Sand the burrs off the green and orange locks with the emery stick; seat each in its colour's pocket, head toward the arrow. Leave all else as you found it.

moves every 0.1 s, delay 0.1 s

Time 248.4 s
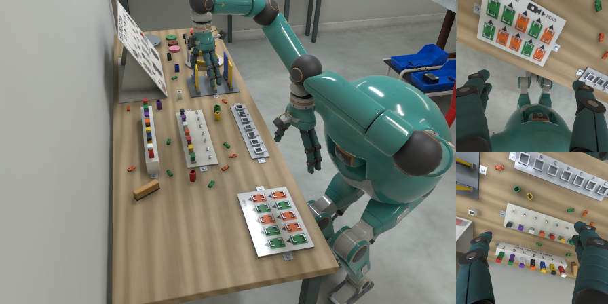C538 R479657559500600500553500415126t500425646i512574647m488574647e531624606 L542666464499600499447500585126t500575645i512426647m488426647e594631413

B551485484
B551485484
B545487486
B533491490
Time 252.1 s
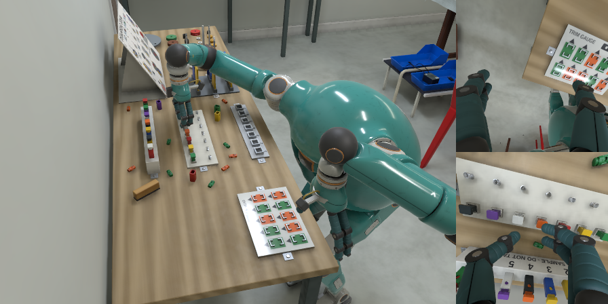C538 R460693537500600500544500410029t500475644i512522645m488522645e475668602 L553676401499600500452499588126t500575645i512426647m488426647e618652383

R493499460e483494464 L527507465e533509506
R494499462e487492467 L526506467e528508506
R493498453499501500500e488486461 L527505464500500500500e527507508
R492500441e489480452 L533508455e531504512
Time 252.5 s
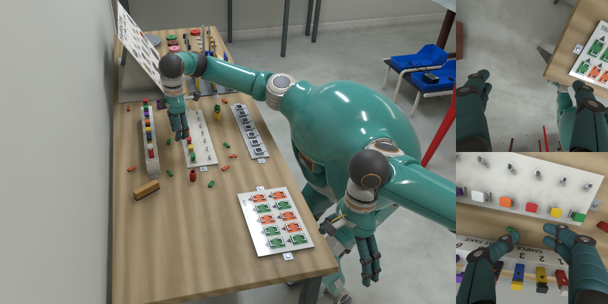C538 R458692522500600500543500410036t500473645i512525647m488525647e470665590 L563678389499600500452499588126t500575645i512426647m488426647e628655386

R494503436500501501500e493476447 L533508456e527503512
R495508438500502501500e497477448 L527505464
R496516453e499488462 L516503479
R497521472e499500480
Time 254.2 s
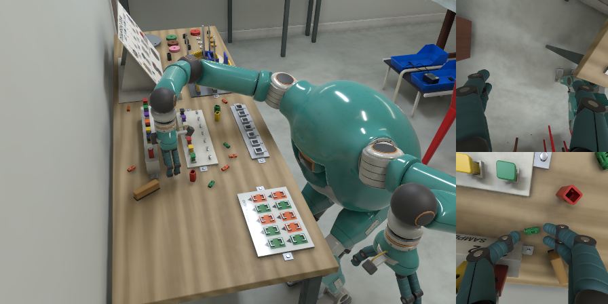C538 R454703492500600499538499408036t500473645i512525647m488525647e466658564 L576681371500600500452500588126t500575645i512426647m488426647e640656391

R500505500
R500504500
R500503500
R500502500
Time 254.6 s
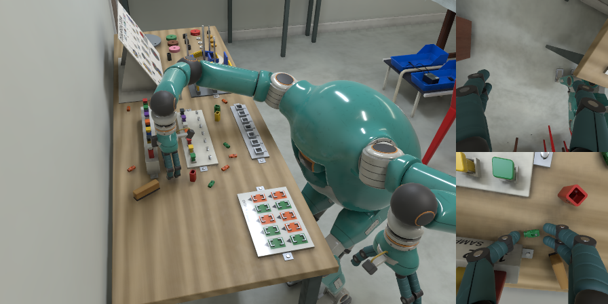C538 R454705492500600499538499408036t500473645i512525647m488525647e466659564 L576681371500600500452500588126t500575645i512426647m488426647e640656391

R500502500
hold
R500501500
R500501500
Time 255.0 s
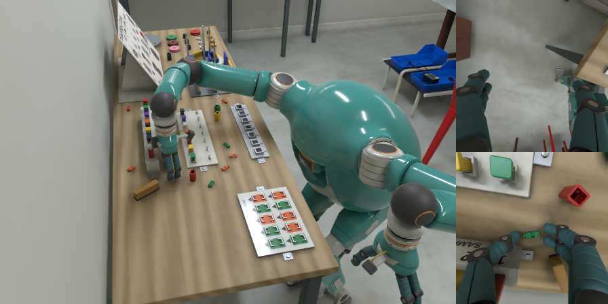C538 R454706492500600499538499408036t500473645i512525647m488525647e466659564 L576681371500600500452500588126t500575645i512426647m488426647e640656391

R500502500
hold
R500500500i500501500
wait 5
R500499500t500503500i500498500m500497500
R499498500t500505500i500495500m500495500
Rt500505500m500495500
Rt500505500i500495500m500495500
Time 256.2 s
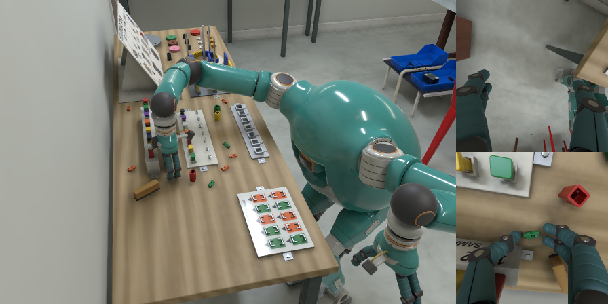C538 R454706492500600499538499408032t500475645i512524646m488523647e466659564 L576681371500600500452500588126t500575645i512426647m488426647e640656391

Rt500505500i500495500m500495500
R501500499t500502500i500499500m500499500
R504500494t500505499i500496499m500496499
R507500486t500501500i500499500m500499500
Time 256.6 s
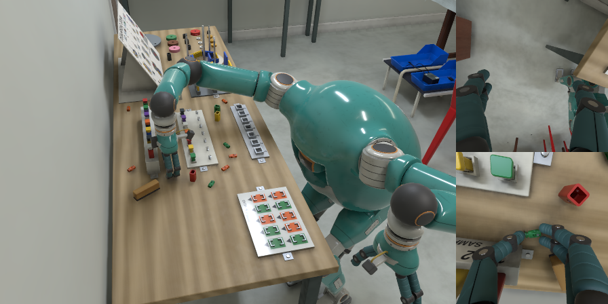C538 R454705492500600499538499408021t500480645i512519646m488518647e466659564 L576681371500600500452500588126t500575645i512426647m488426647e640656391

R510500477t500504499i500497499m500496499
R511500471t500507498i500495499m500495499
R510500468
R509501467i500495499m500496499
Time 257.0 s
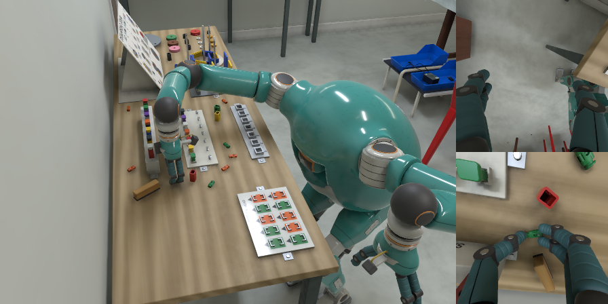C538 R458705483500600499538499408016t500483645i512517646m488516646e466659556 L576681371500600500452500588126t500575645i512426647m488426647e640656391

R508501467
R508501467t500500501i500500501m500499500
R507501467
R507501468
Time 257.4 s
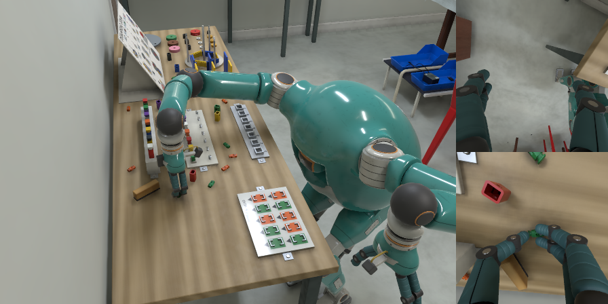C538 R462705467500600500538500408009t500487644i512513645m488513645e469659538 L576681371500600500452500588126t500575645i512426647m488426647e640656391

R506501473
R504501480m500500501
R502501490t500497500i500503500m500503501
Rt500492501i500507501m500508501
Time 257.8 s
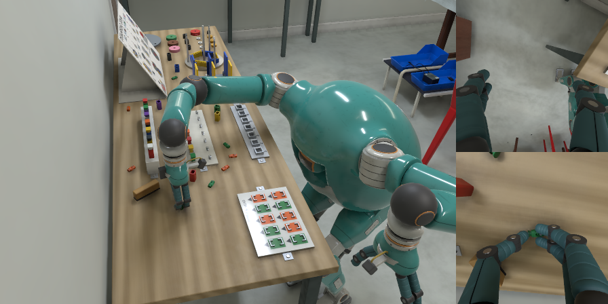C538 R464705457500600500538500408010t500486645i512513646m488513646e472659530 L576681371500600500452500588126t500575645i512426647m488426647e640656391

Rt500490501i500510501m500511501
Rt500491501i500510501m500510501
Rt500495500i500508500m500509500
Ri500506500m500507500
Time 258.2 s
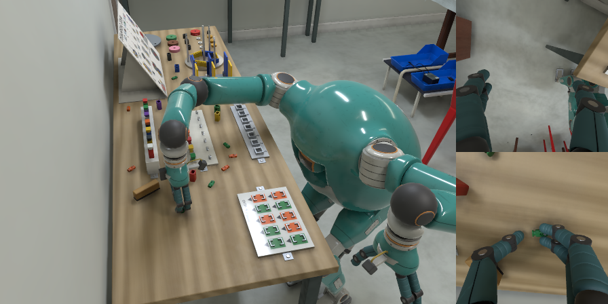C538 R464705456500600499538499408026t500477646i512521646m488521646e472659529 L576681371500600500452500588126t500575645i512426647m488426647e640656391

hold
hold
hold
R500500500
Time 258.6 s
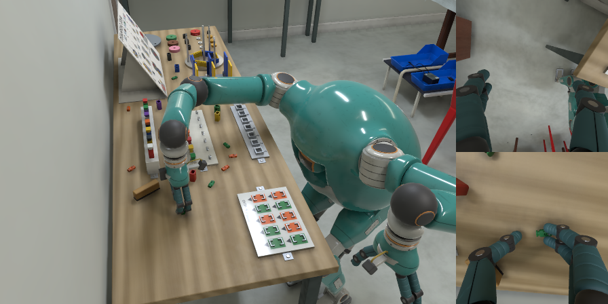C538 R464705456500600499538499408034t500475646i512526646m488526646e472659529 L576681371500600500452500588126t500575645i512426647m488426647e640656391

Ri500500501m500500501
R500498500
R500493500i500499501m500499501
R500488500t500498500i500501500m500501500
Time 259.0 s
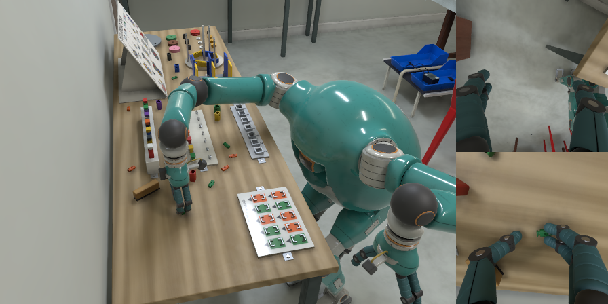C538 R464705456500600499538499408034t500475646i512527647m488527647e472659529 L576681371500600500452500588126t500575645i512426647m488426647e640656391

R500486500i500500499m500500499
R500487500
R500492499m500499500
hold
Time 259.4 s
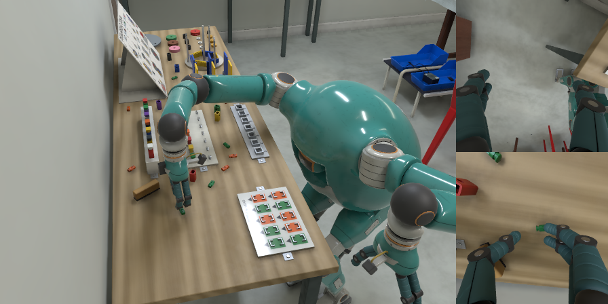C538 R464699456500600499538499408036t500473646i512526646m488527646e473656529 L576681371500600500452500588126t500575645i512426647m488426647e640656391

R500500500
hold
R499499503
R497496514500502500500
R494493528500504500500
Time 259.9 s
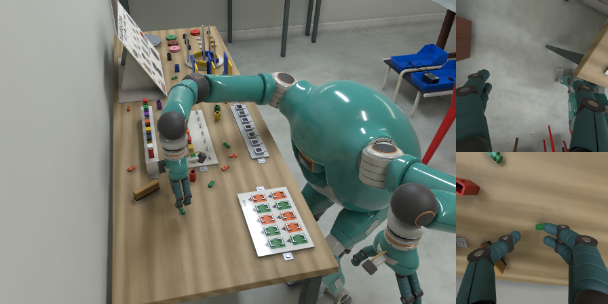C538 R464699457500600499538499408036t500473646i512526646m488526647e473656529 L576681371500600500452500588126t500575645i512426647m488426647e640656391

R491491543500506500500e489490543
R489490552500508500500e491485552
R488490556500509499500e494487555
R488492558500508499500
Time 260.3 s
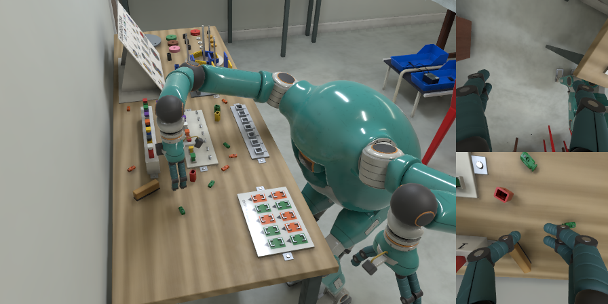C538 R460695473499600499530499405036t500473646i512526646m488526647e469652546 L576681371500600500452500588126t500575645i512426647m488426647e640657391

R488496558501508500500
R488500558501509500500
R488504558501509499500
R488507558500508499500
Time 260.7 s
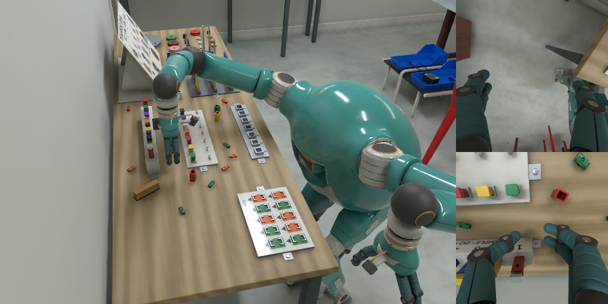C538 R456693498500600499518499402036t500473646i512526646m488526647e469651570 L576681371500600500452500588126t500575645i512426647m488426647e640657391

R488509557500508500500
R489511555501508500500
R490511546501507500500
R492509535500505500500
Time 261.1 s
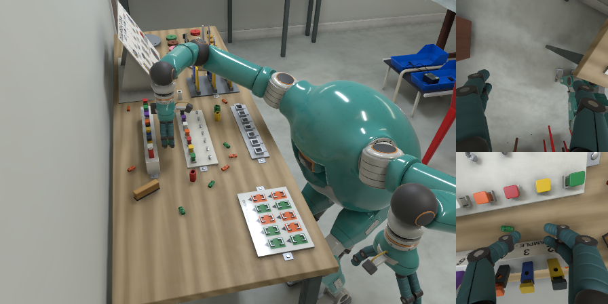C538 R450698526500600499504499400036t500473646i512526646m488526647e475655596 L576681371500600500452500588126t500575645i512426647m488426647e640657391

R496505519500503500500
R499502506
hold
hold
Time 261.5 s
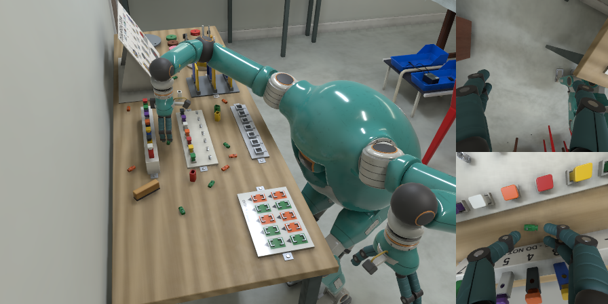C538 R449700533500600499501499400036t500473646i512526646m488526647e477656600 L576681371500600500452500588126t500575645i512426647m488426647e640657391

R501508501501502499500
R502515501501503499500t500504500i500497501m500495500
R502514501t500505500i500491501
R501509500t500505500i500495500m500494500e502497502
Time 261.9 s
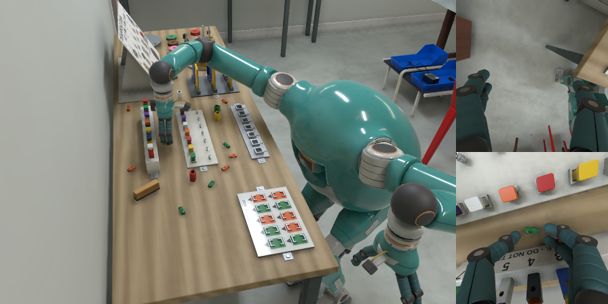C538 R449703533501600500498500400035t500474646i512526646m488525647e477656600 L576681371500600500452500588126t500575645i512426647m488426647e640657391

R500504500t500505500i500494500m500494500e501498501
Rt500502499i500498499m500498499e500500500
Rt500506499i500495499m500496499
R500500499500499500500t500501500i500499500m500498500
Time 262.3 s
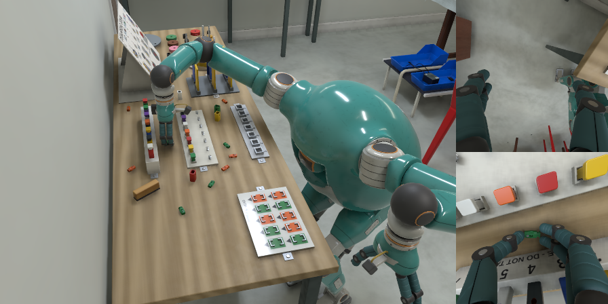C538 R449705533501600500498500400022t500480645i512519647m488519647e477656600 L576681371500600500452500588126t500575645i512426647m488426647e640656391

R502500493500495500500t500504499i500497499m500496499
R505500486500489500500
R507500478500484500500m500495499
R509500472500482500500t500503499m500497499
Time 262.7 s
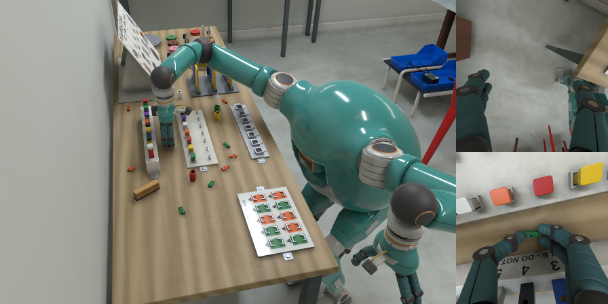C538 R450705530501600500506500400018t500482645i512517646m488518646e476656598 L576681371500600500452500588126t500575645i512426647m488426647e640656391

R508500468499487500500i500499500
R507501468499493500500
R507501468500496500500
R507500468500497500500e492496472
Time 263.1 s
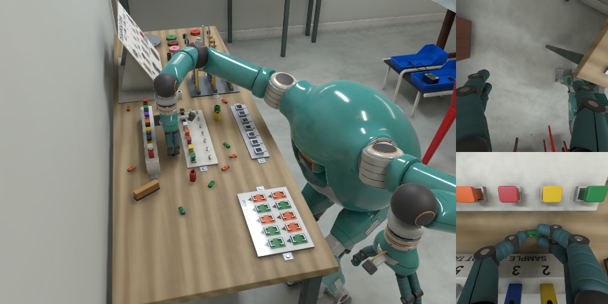C538 R453705517501600500525500403014t500484644i512515646m488515645e471657588 L576681371500600500452500588126t500575645i512426647m488426647e640656391

R506500468500497500500t500501500i500499500m500499500
R506500468500497500500m500500501
R505500468500496500500
R503501468499495500500
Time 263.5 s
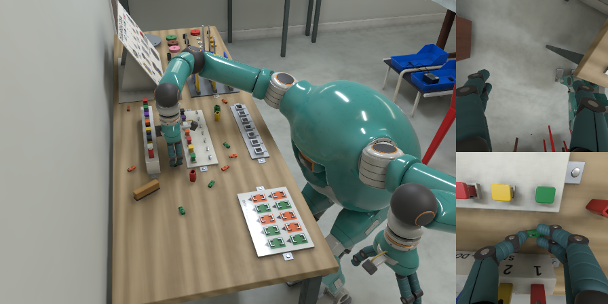C538 R456705503501600500529500404013t500484644i512515646m488514645e468656576 L576681371500600500452500588126t500575645i512426647m488426647e640656391

R502501468499495500500m500499500
R503501468500496500500
R506500468500497501500
R508500468500498501500t500500501i500501501
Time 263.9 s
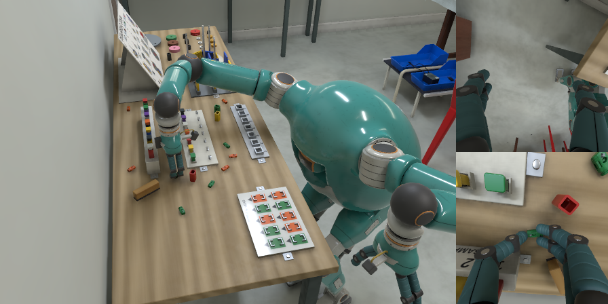C538 R458705488501600500536500407013t500485644i512514645m488514646e467656559 L576681371500600500452500588126t500575645i512426647m488426647e640656391

R509501468500498500500t500499501m500501500
R508501470
R507501475
R505501482t500499500i500501500m500502500
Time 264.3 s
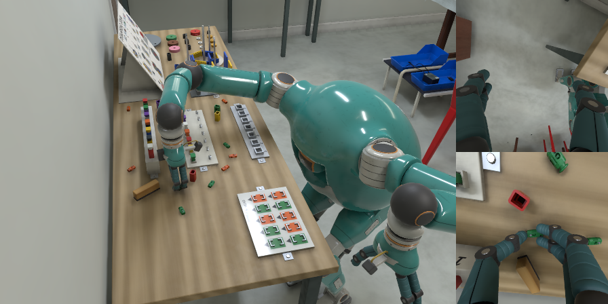C538 R461705476501600500538500408014t500484645i512515646m488514646e467656549 L576681371500600500452500588126t500575645i512426647m488426647e640656391

R503500491t500497500i500503500m500504500
Rt500494500i500507501m500507501
Rt500492500i500509501m500509501
Ri500508501m500508501
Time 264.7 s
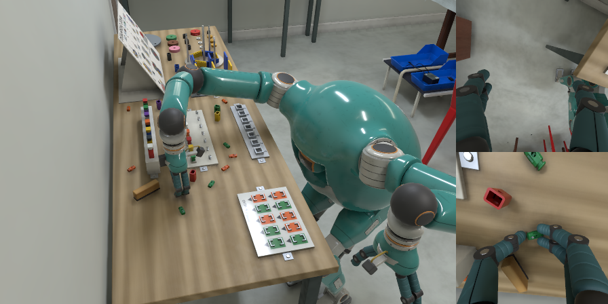C538 R462705471501600500538500408018t500481645i512517646m488517646e468656544 L576681371500600500452500588126t500575645i512426647m488426647e640656391

Ri500506500m500507501
Ri500504500
Ri500502500
Ri500499500m500499500
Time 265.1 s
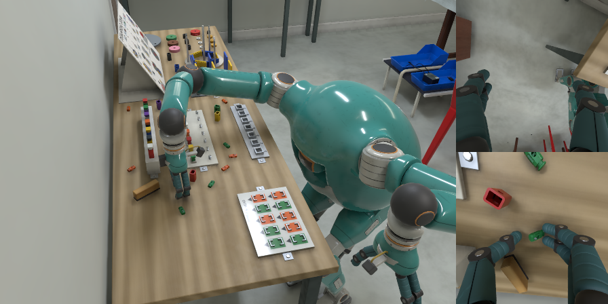C538 R462706471501600500538500408033t500475645i512525647m488525647e468656544 L576681371500600500452500588126t500575645i512426647m488426647e640656391

Ri500499500
hold
R500499500
R500497500
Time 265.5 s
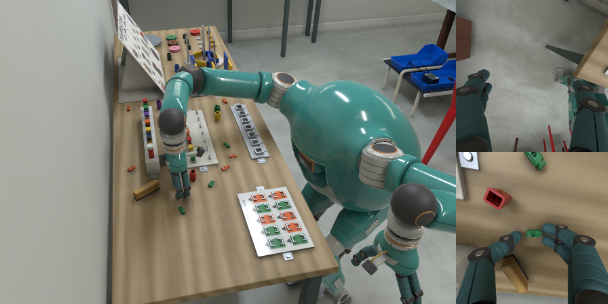C538 R462706471501600500538500408032t500475645i512524647m488524647e468656544 L576681371500600500452500588126t500575645i512426647m488426647e640656391

R500493500
R500489500t500498500i500502500m500502500
R500486499
R500487500
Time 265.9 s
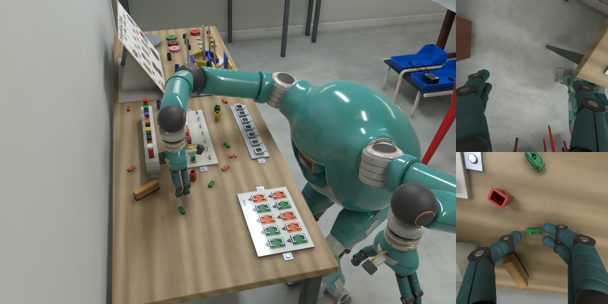C538 R462703471501600500538500408033t500475645i512525647m488524647e469655544 L576681371500600500452500588126t500575645i512426647m488426647e640656391

R500492500
hold
hold
hold
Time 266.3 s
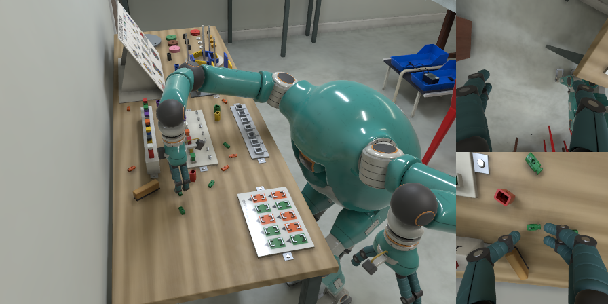C538 R462699471501600500538500408036t500473645i512526647m488526647e469654544 L576681371500600500452500588126t500575645i512426647m488426647e640656391

R486494500500499500500t500501500i500499500m500498500
R470488501500498500500t500504499i500496499m500496499
R455486504500497500500t500501500i500499500m500499500
R445488507500496501500t500504499i500497499m500497499
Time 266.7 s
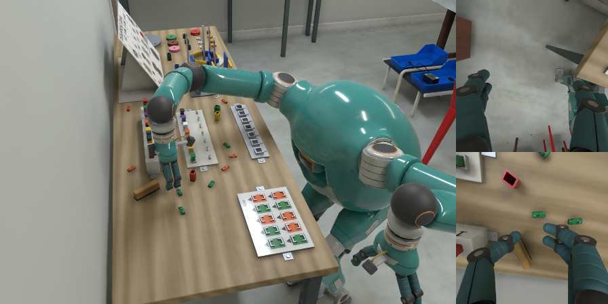C538 R454696471501600500540499409032t500475645i512525646m488524646e470653542 L576681371500600500452500588126t500575645i512426647m488426647e640656391

R440494514500496501500t500501500i500499500m500499500
R443502523500496501500t500502500i500498500m500498500
R454510537500495501500t500504499i500496499m500496499
R467514547500496501500t500500501i500500501m500499500
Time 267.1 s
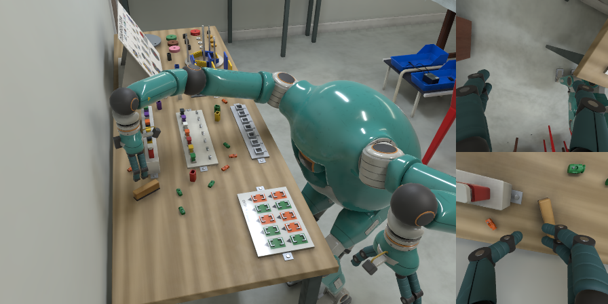C538 R430694479501600499546499411029t500477645i512523646m488522646e471654538 L576682371500600500452500588126t500575645i512426647m488426647e640656391

R482513546500497500500t500499501m500501501
R493512536500497500500i500501501m500502501
R499507520
hold
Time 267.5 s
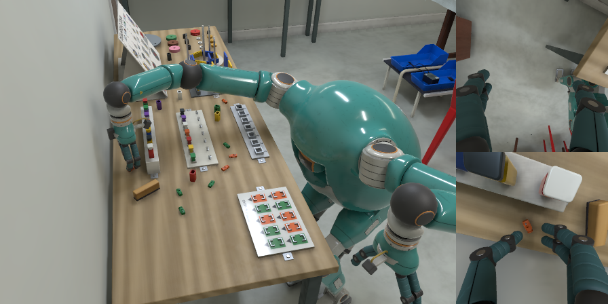C538 R423700497500600499550499414029t500477645i512523647m488522647e467657553 L576681371500600500452500588126t500575645i512426647m488426647e640656391

hold
hold
R500508501500501500500
R500515501500502500500t500504500i500495500m500495500
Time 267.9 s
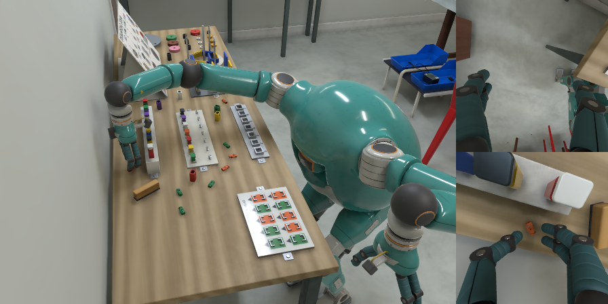C538 R423700497500600499550499414029t500476646i512523647m488523647e466657555 L576681371500600500452500588126t500575645i512426647m488426647e640656391

R499514501t500512500i500488500m500488500
R499508500t500504499i500497499m500497499e500500501
R500504501t500502500i500497500m500497500
Rt500501500i500499500m500499500
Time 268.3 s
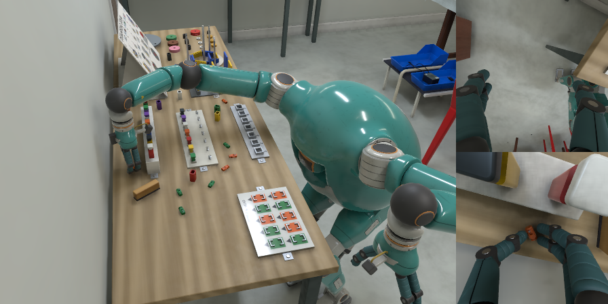C538 R423705497500600499549499413015t500484645i512516647m488516647e466659557 L576682371500600500452500588126t500575645i512426647m488426647e640657391

R500500500t500505499i500495499m500495499
R500500499t500503500i500497500m500497500
R500500494t500501500
R500500489500501500500t500503499i500497499m500497499
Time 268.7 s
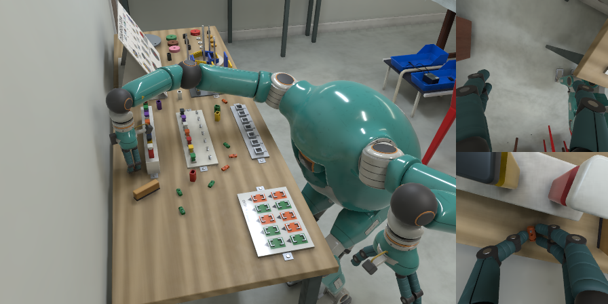C538 R423705497500600499549499413010t500486645i512513646m488513646e466659557 L576681371500600500452500588126t500575645i512426647m488426647e640657391

R501500482500502500500t500501500i500499500m500499500
R502500477500503500500t500503499i500497499m500497499
R504500475500504501500t500504499i500497499m500497499
R505500477500505501500
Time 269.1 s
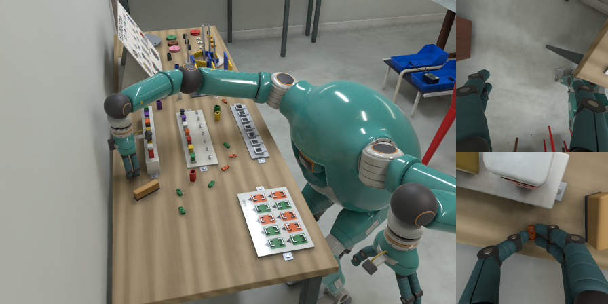C538 R424705489501600499546499411007t500487645i512512646m488512646e467659550 L576681371500600500452500588126t500575645i512426647m488426647e640657391

R504500481500505500500i500497499m500497499
R503500486t500502499i500498499m500498499
R502500493500502500500t500501500i500499500m500499500
Rt500499500i500501500m500501500
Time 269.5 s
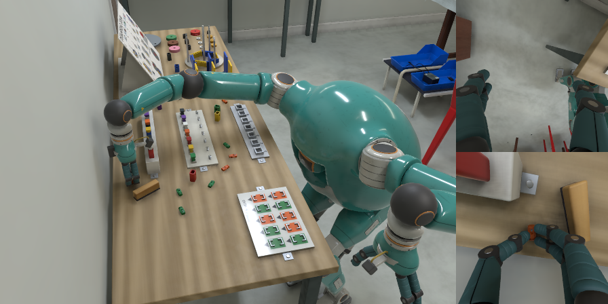C538 R425705481500600499541499409006t500488645i512511646m488511646e468659541 L576681371500600500452500588126t500575645i512426647m488426647e640657391

R500500500500500500500t500497500i500503500m500503500
Rt500496500i500504500m500504500
Rt500495500i500505500m500505500
Rt500490500i500510500m500510500
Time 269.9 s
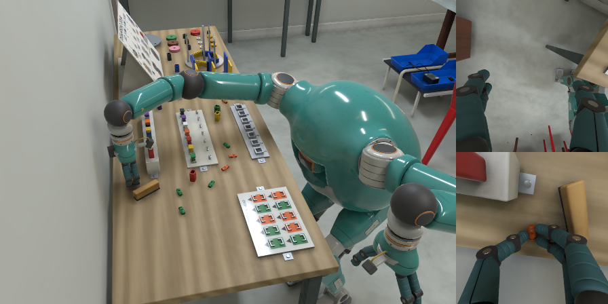C538 R425705481500600500540499408012t500485645i512514646m488514646e468659541 L576681371500600500452500588126t500575645i512426647m488426647e640657391

Rm500509501
Rt500493501i500507501
hold
Rm500502500
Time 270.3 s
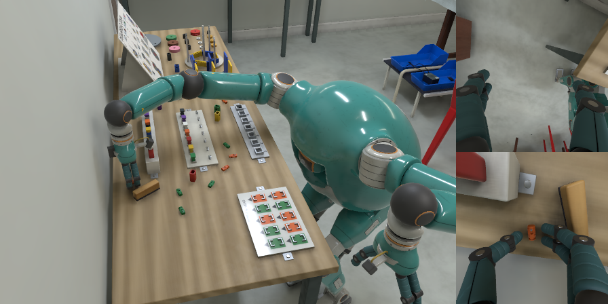C538 R425705481500600500540499408030t500476645i512523647m488523647e468659541 L576681371500600500452500588126t500575645i512426647m488426647e640657391

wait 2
R500499500
R500498500
R500493500
R500488500t500498500i500502500m500502500
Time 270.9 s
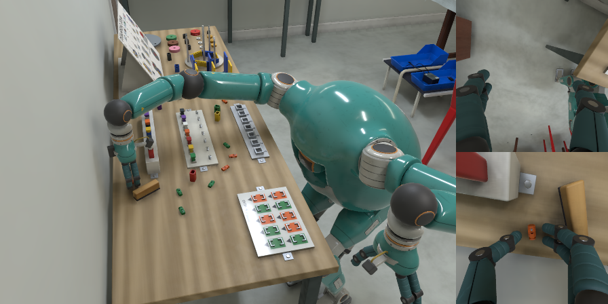C538 R425705481500600500540499408032t500475646i512524647m488524647e468659541 L576681371500600500452500588126t500575645i512426647m488426647e640657391

R500486500
R500487500
R500492500
hold
